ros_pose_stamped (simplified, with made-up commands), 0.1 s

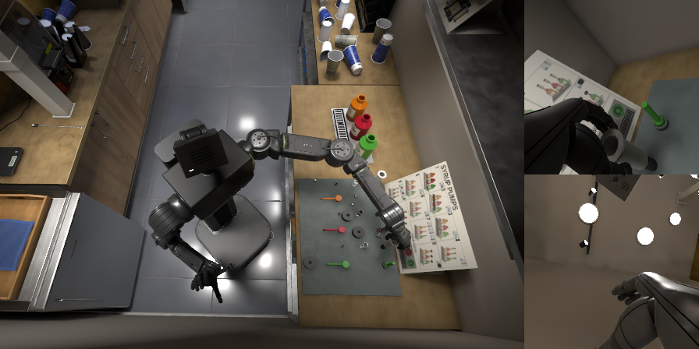R 353 -244 372, 80 -18 57, -57 3 82, 81, tips 13 -10 103, 18 89 104, 3 90 105, -11 90 102, -24 88 86. L 687 390 128, 0 0 -100, -98 -18 0, 42, tips 12 -12 104, 20 -66 105, 5 -68 105, -8 -34 55, -18 -33 50. Base. Camera 480 -138 1275, -31 28 -91, 69 73 -1
right_pose: {position: {x: 0.3530, y: -0.2445, z: 0.3716}, orientation: {x: 0.377, y: 0.273, z: 0.587, w: 0.662}}
right_gripper: {position: 0.0806}
right_thumb: {thumb_x: 0.0125, thumb_y: -0.0104, thumb_z: 0.1033}
right_index: {index_x: 0.0177, index_y: 0.0891, index_z: 0.1042}
right_middle: {middle_x: 0.0033, middle_y: 0.0897, middle_z: 0.1053}
right_ring: {ring_x: -0.0105, ring_y: 0.0900, ring_z: 0.1022}
right_little: {little_x: -0.0237, little_y: 0.0879, little_z: 0.0857}
left_pose: {position: {x: 0.6868, y: 0.3900, z: 0.1278}, orientation: {x: 0.767, y: -0.641, z: 0.001, w: 0.001}}
left_gripper: {position: 0.0421}
left_thumb: {thumb_x: 0.0123, thumb_y: -0.0125, thumb_z: 0.1042}
left_index: {index_x: 0.0196, index_y: -0.0659, index_z: 0.1050}
left_middle: {middle_x: 0.0051, middle_y: -0.0684, middle_z: 0.1050}
left_ring: {ring_x: -0.0085, ring_y: -0.0338, ring_z: 0.0553}
left_little: {little_x: -0.0180, little_y: -0.0328, little_z: 0.0501}
base: {forward: 0.0000, left: 0.0000, turn_left: 0.000}

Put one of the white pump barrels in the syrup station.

right_pose: {position: {x: 0.3528, y: -0.2444, z: 0.3717}, orientation: {x: 0.377, y: 0.273, z: 0.587, w: 0.662}}
right_thumb: {thumb_x: 0.0125, thumb_y: -0.0103, thumb_z: 0.1033}
right_index: {index_x: 0.0178, index_y: 0.0890, index_z: 0.1043}
right_middle: {middle_x: 0.0033, middle_y: 0.0896, middle_z: 0.1053}
right_ring: {ring_x: -0.0106, ring_y: 0.0899, ring_z: 0.1022}
right_little: {little_x: -0.0237, little_y: 0.0878, little_z: 0.0858}
left_pose: {position: {x: 0.6866, y: 0.3904, z: 0.1257}, orientation: {x: 0.767, y: -0.641, z: 0.001, w: 0.001}}
left_gripper: {position: 0.0342}
left_thumb: {thumb_x: 0.0123, thumb_y: -0.0165, thumb_z: 0.1042}
left_index: {index_x: 0.0196, index_y: -0.0609, index_z: 0.1050}
left_middle: {middle_x: 0.0051, middle_y: -0.0634, middle_z: 0.1050}
left_ring: {ring_x: -0.0086, ring_y: -0.0339, ring_z: 0.0545}
left_little: {little_x: -0.0177, little_y: -0.0329, little_z: 0.0494}
base: {forward: -0.0001, left: 0.0000, turn_left: 0.000}
